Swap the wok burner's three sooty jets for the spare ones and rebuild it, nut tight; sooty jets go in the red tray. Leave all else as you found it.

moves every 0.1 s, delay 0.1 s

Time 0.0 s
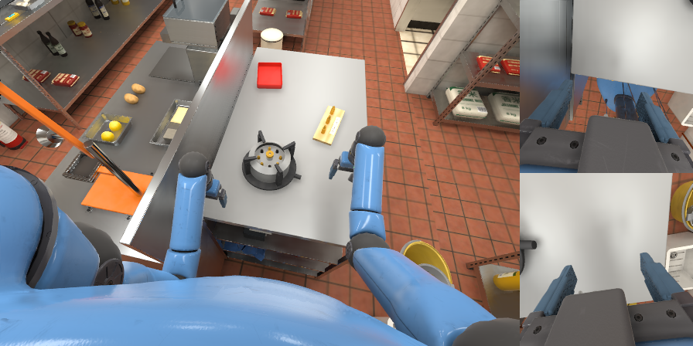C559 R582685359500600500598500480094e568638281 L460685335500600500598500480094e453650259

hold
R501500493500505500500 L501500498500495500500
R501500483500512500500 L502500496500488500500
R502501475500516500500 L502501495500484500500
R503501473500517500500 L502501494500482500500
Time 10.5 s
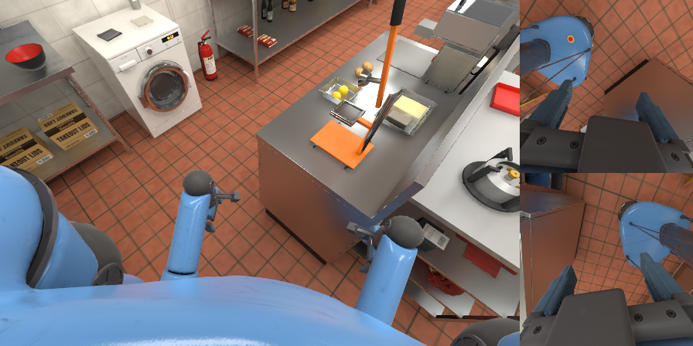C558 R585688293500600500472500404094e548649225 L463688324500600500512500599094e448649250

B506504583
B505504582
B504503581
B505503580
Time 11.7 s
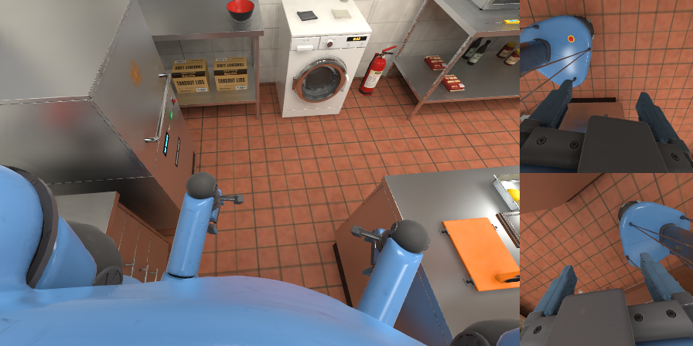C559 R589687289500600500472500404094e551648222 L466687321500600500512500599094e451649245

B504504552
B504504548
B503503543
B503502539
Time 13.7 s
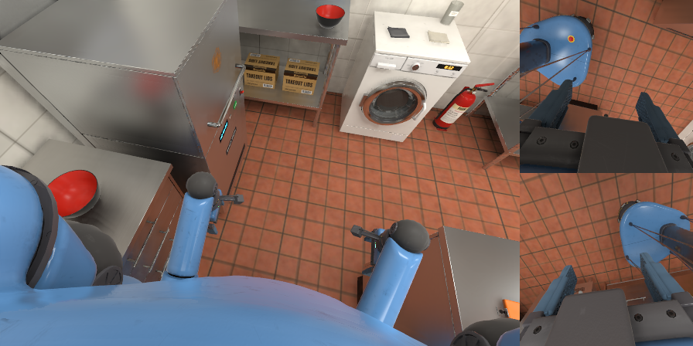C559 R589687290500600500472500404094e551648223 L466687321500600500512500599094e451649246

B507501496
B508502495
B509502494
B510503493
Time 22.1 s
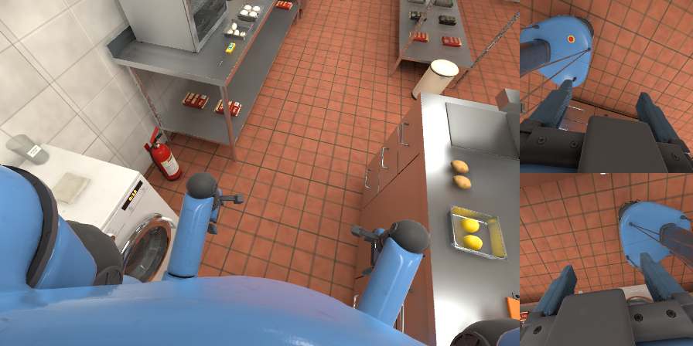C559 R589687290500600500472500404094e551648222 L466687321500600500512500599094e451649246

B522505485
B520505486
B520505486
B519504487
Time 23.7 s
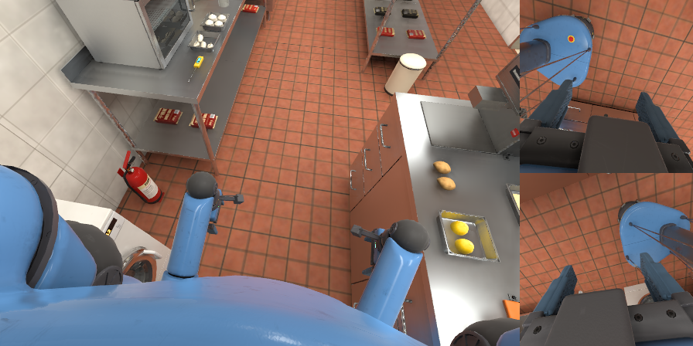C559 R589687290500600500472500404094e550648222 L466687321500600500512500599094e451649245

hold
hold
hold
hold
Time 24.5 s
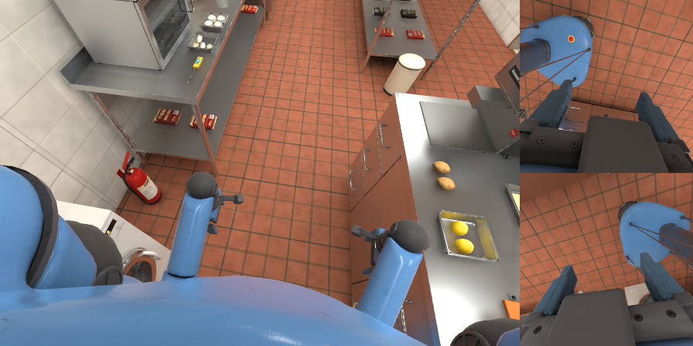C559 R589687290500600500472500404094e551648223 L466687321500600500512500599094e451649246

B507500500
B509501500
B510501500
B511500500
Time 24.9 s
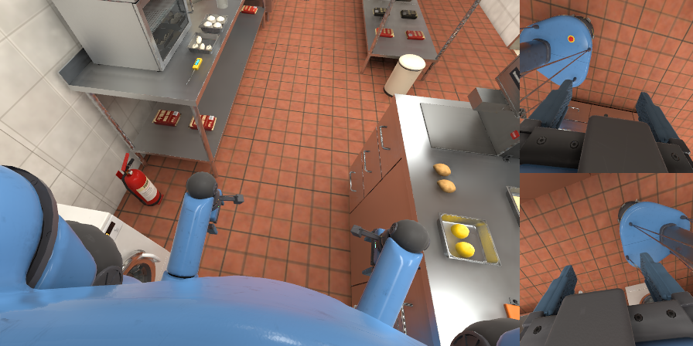C559 R589687290500600500472500404094e551648222 L466687321500600500512500599094e451649246

B513500500
B514501500
B516501500
B518501500
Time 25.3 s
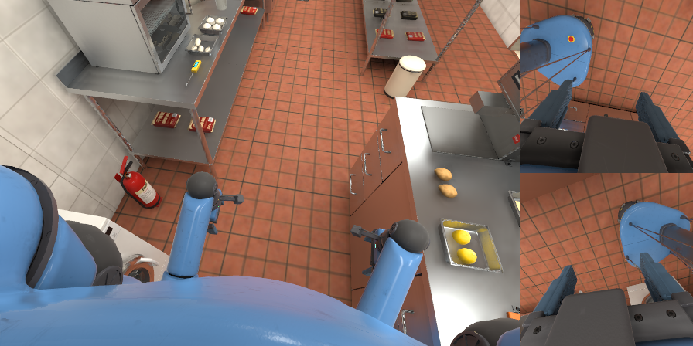C559 R589687290500600500472500404094e551648223 L466687321500600500512500599094e451649246

B519501500
B520501500
B522501500
B524501500
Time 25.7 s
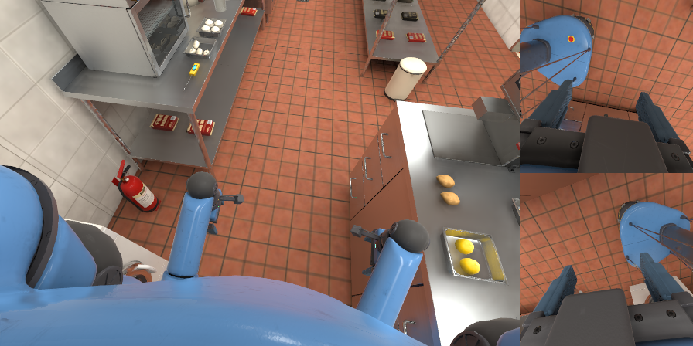C559 R589687290500600500472500404094e551648222 L466687321500600500512500599094e451649246

B525501500
B526501500
B528501500
B529501500
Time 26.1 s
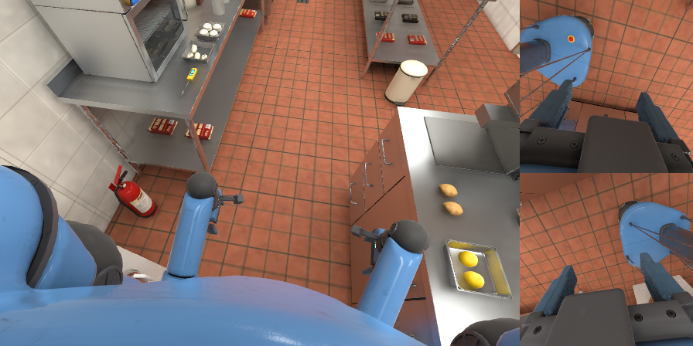C559 R589687290500600500472500404094e551648223 L466687321500600500512500599094e451649246

B530501500
B531501500
B533502500
B534502500
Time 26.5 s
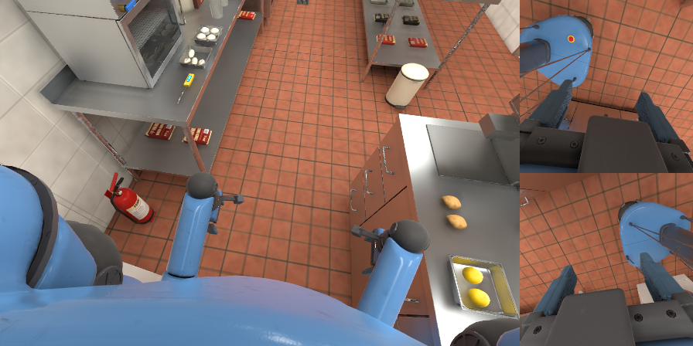C559 R589687290500600500472500404094e551648223 L466687321500600500512500599094e451649246

B535501500
B535501500
B536502500
B538502500
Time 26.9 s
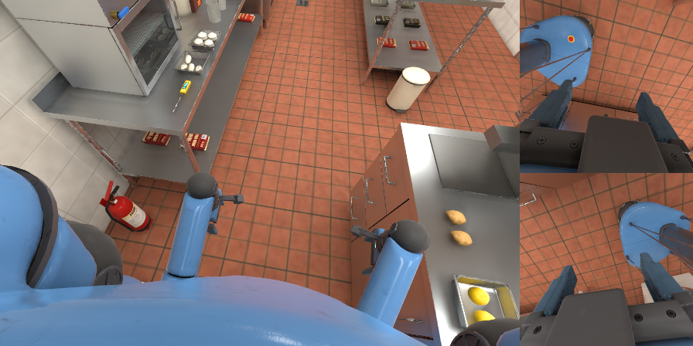C559 R589687290500600500472500404094e551648222 L466687321500600500512500599094e451649245

B539501500
B539501500
B540502500
B541502500
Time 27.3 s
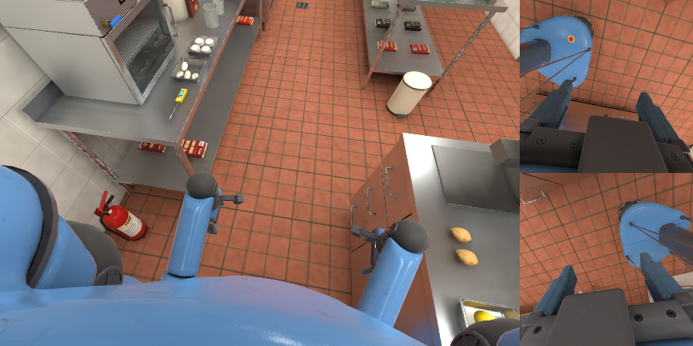C559 R589687290500600500472500404094e551648222 L466687321500600500512500599094e451649246

B542502500
B542502500
B543502500
B543502500
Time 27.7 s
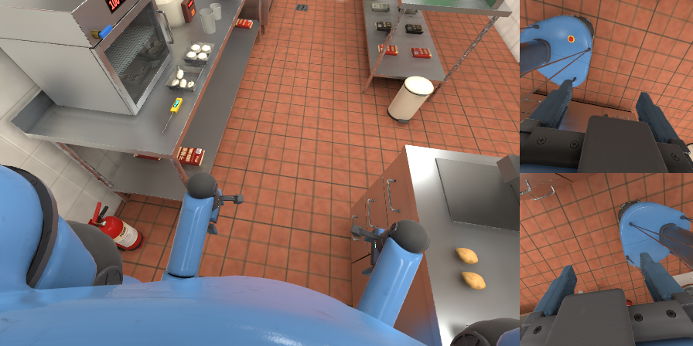C559 R589687290500600500472500404094e551648222 L466687321500600500512500599094e451649246

B543502499
B544502499
B545502500
B545502501
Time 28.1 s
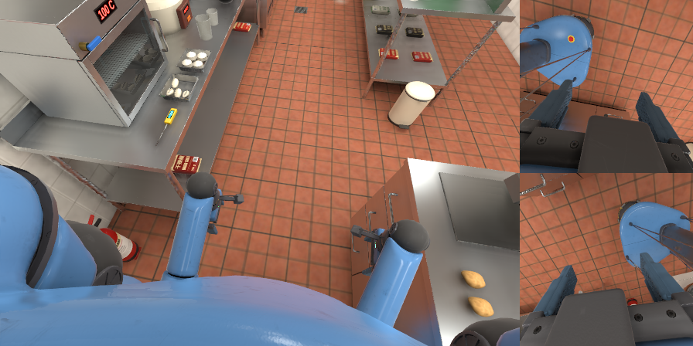C559 R589687290500600500472500404094e551648223 L466687321500600500512500599094e451649246

B544501500
B545501500
B545502500
B545502500
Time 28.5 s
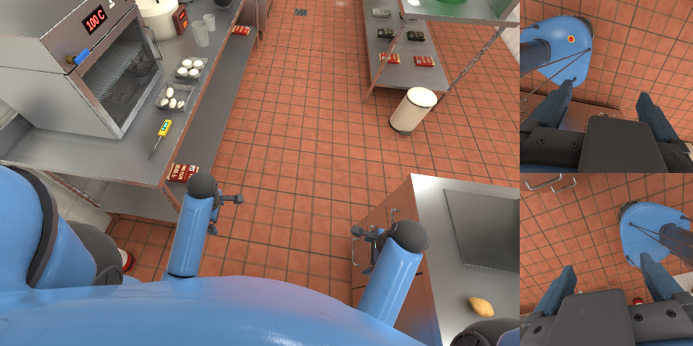C559 R589687290500600500472500404094e551648222 L466687321500600500512500599094e451649246

B545502500
B545502500
B544502500
B544502500
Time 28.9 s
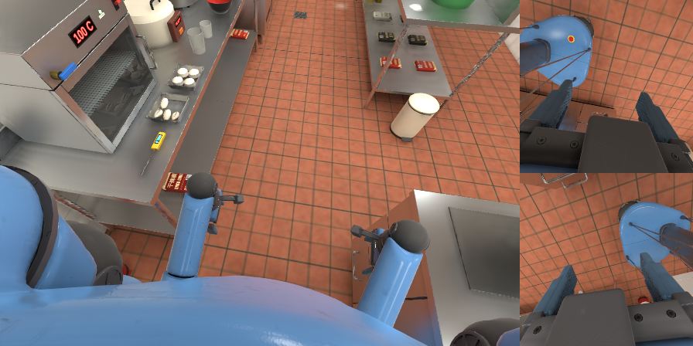C559 R589687290500600500472500404094e551648222 L466687321500600500512500599094e451649245

B544502500
B543502500
B543502500
B543502500
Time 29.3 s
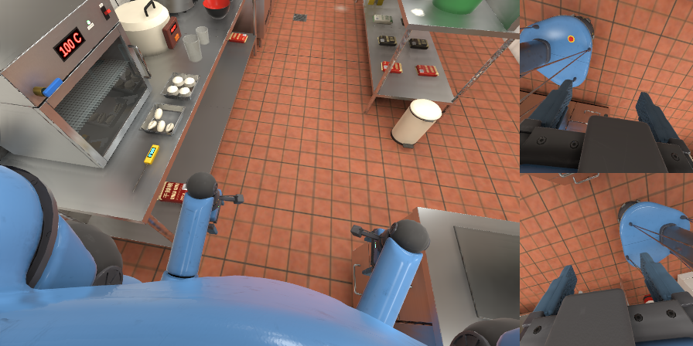C559 R589687290500600500472500404094e551648222 L466687321500600500512500599094e451649246

B543502500
B541502500
B541501500
B540501500
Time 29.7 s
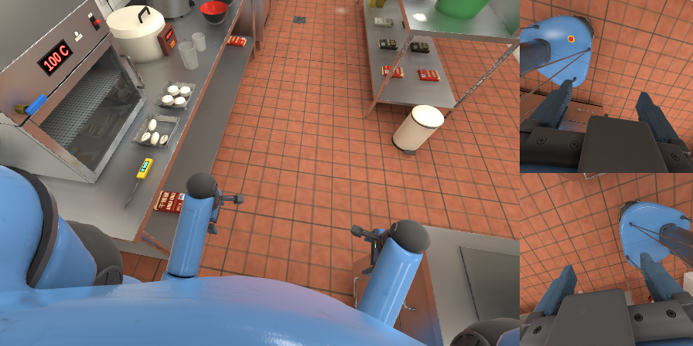C559 R589687290500600500472500404094e551648222 L466687321500600500512500599094e451649245

B539502500
B538502499
B538502499
B537502500
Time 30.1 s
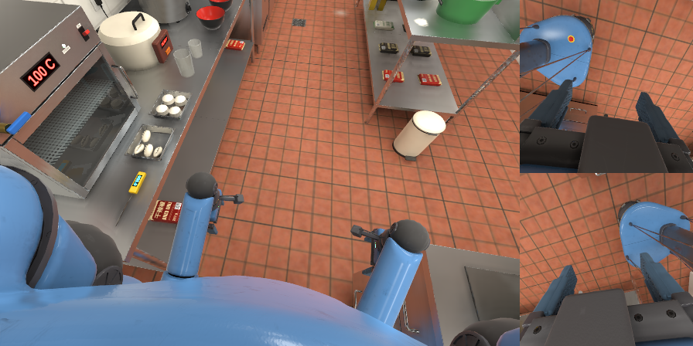C559 R589687290500600500472500404094e551648222 L466687321500600500512500599094e451649246

B536502501
B535501500
B534501500
B532501500
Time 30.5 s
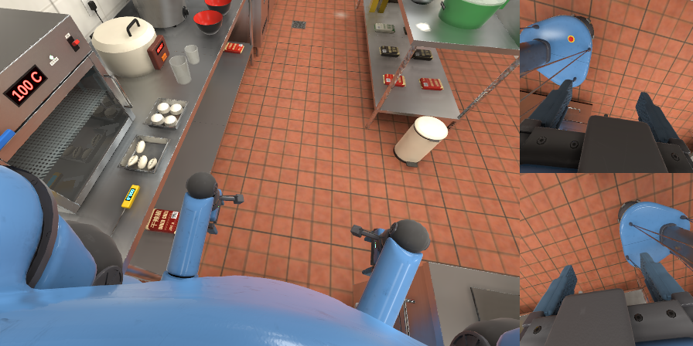C559 R589687290500600500472500404094e551648222 L466687321500600500512500599094e451649245

B531501500
B530501500
B529502500
B528502500
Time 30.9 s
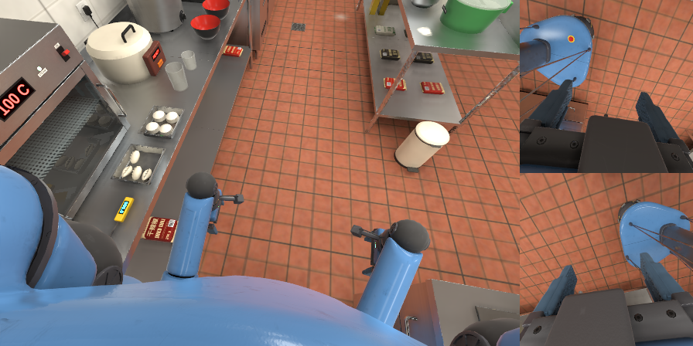C559 R589687290500600500472500404094e550648222 L466687321500600500512500599094e451649246

B527501500
B525501500
B523501500
B522501500
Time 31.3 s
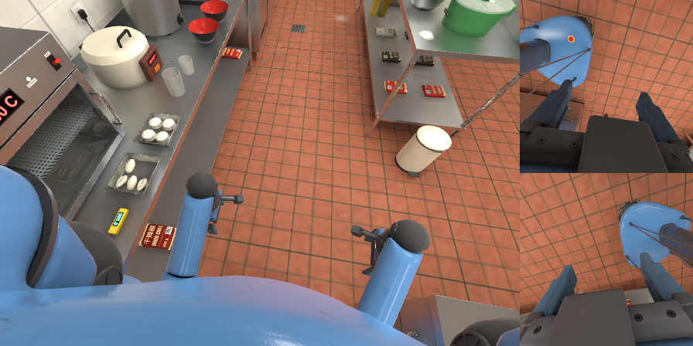C559 R589687290500600500472500404094e551648222 L466687321500600500512500599094e451649245

B521500500
B519501500
B517501500
B516501500
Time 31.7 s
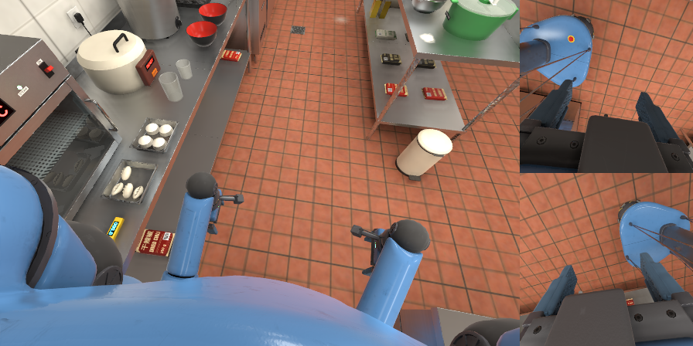C559 R589687290500600500472500404094e550648222 L466687321500600500512500599094e451649245

B515500500
B513500500
B511500500
B510501500
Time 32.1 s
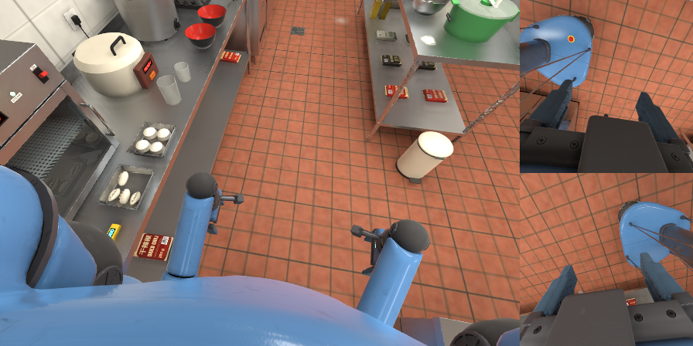C559 R589687290500600500472500404094e551648222 L466687321500600500512500599094e451649245

B508501500
B506500500
B505500500
hold
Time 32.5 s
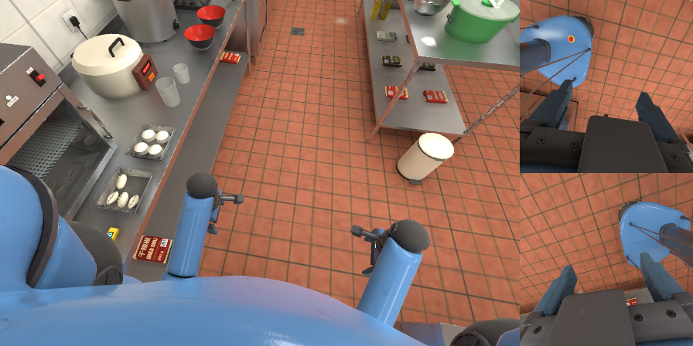C559 R589687290500600500472500404094e551648222 L466687321500600500512500599094e451649245

B501500500
B501500499
B503500498
B505501496
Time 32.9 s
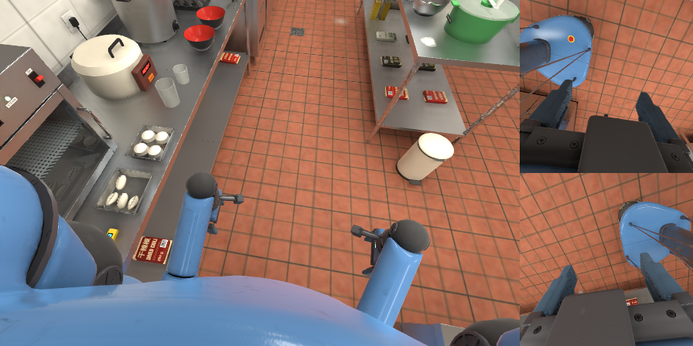C559 R589687290500600500472500404094e551648223 L466687321500600500512500599094e451649246

B507501494
B509501491
B511500490
B513501488
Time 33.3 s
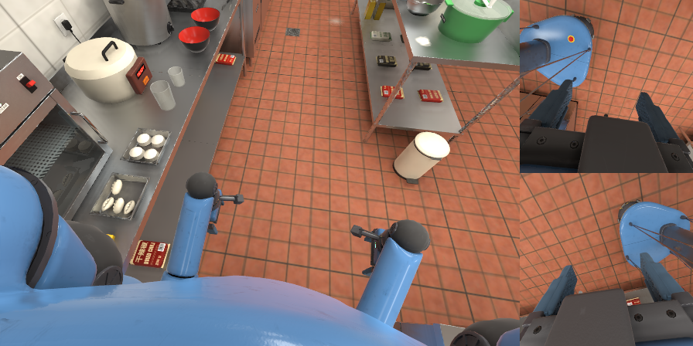C559 R589687290500600500472500404094e551648222 L466687321500600500512500599094e451649246

B515501486
B517501484
B519501483
B521502481
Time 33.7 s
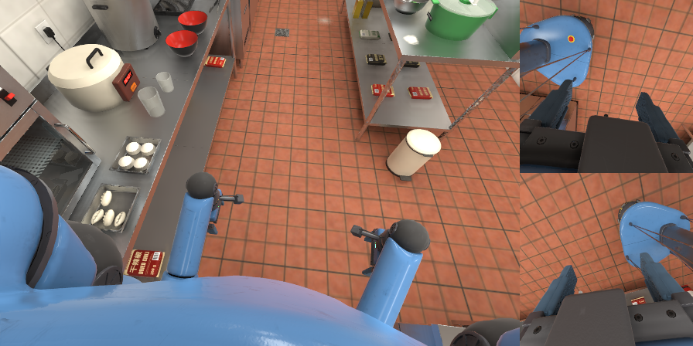C559 R589687290500600500472500404094e551648223 L466687321500600500512500599094e451649246

B523502479
B525502477
B527502476
B528502474
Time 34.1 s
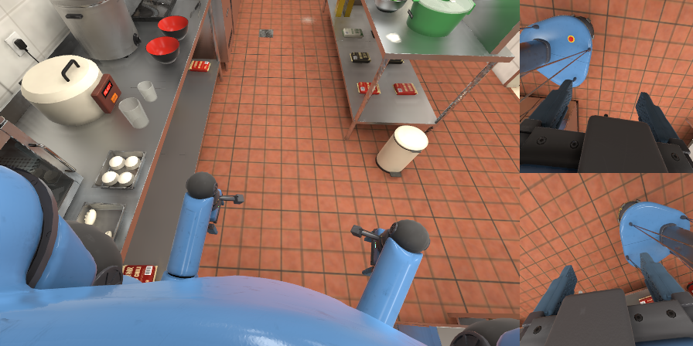C559 R589687290500600500472500404094e551648223 L466687321500600500512500599094e451649246

B529501473
B531501471
B533502470
B534503468
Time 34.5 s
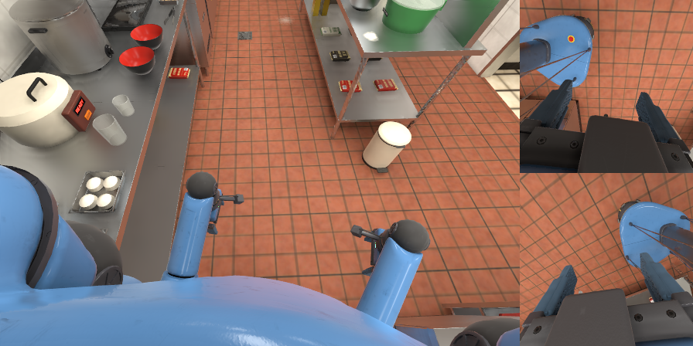C559 R589687290500600500472500404094e551648223 L466687321500600500512500599094e451649246

B536502467
B537502466
B538502466
B539502465
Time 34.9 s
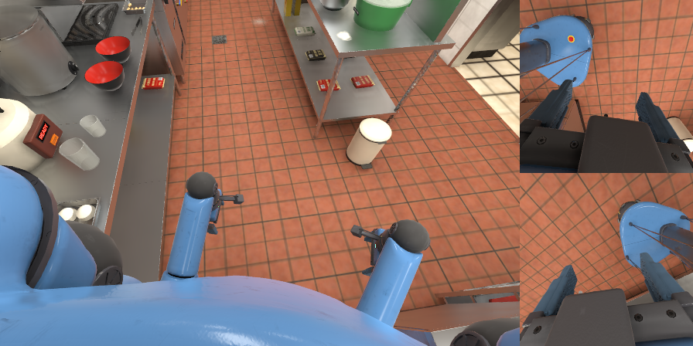C559 R589687290500600500472500404094e551648222 L466687321500600500512500599094e451649246

B540502463
B541502462
B542502462
B542502461
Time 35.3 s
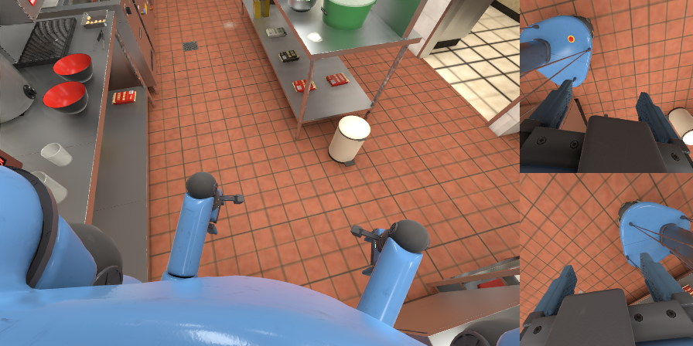C559 R589687290500600500472500404094e551648222 L466687321500600500512500599094e451649246

B543503460
B543503460
B544502460
B544502460
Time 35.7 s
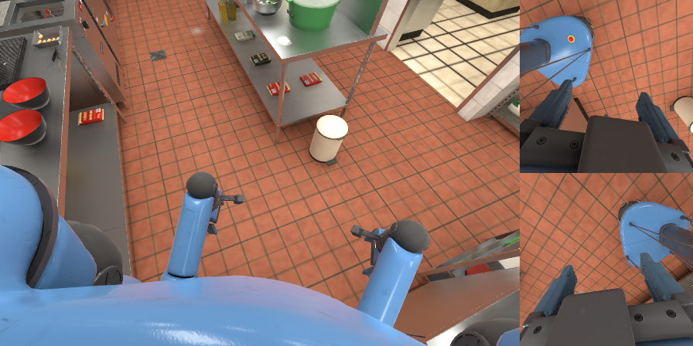C559 R589687290500600500472500404094e551648222 L467687321500600500512500599094e451649246

B545502459
B544502459
B544502459
B544503460
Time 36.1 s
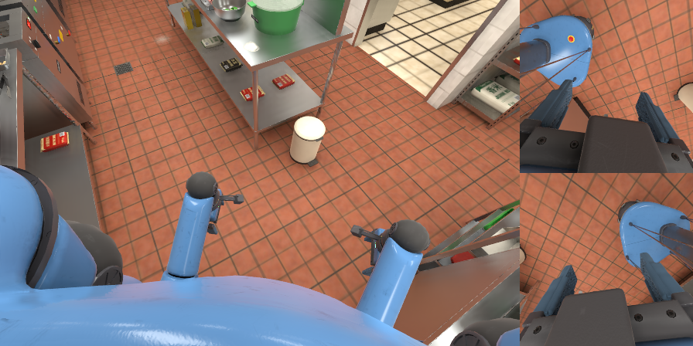C559 R589687290500600500472500404094e551648222 L466687321500600500512500599094e451649245

B544503460
B544502460
B543502460
B543502461
